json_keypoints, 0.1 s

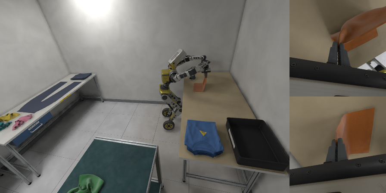R 479 -207 1024, 11 -2 -99, -97 21 -11, 3. L 519 10 1007, 5 -28 -96, -80 -58 13, 4. Base. Camera -172 -1970 1913, -11 84 -54, 99 5 -13
{"right": {"points": [466.3, -204.1, 1143.5, 490.4, -209.3, 1025.5, 468.2, -204.6, 1023.0]}, "left": {"points": [513.2, 43.9, 1122.3, 509.1, 3.3, 1008.8, 528.6, 17.3, 1005.6]}, "base": [0.0, 0.0, 0.000]}

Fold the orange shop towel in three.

{"right": {"points": [480.5, -207.5, 1128.1, 506.4, -213.2, 1010.6, 486.6, -209.0, 1007.8]}, "left": {"points": [526.5, 40.7, 1105.8, 526.3, 0.1, 992.4, 543.9, 12.7, 989.9]}}
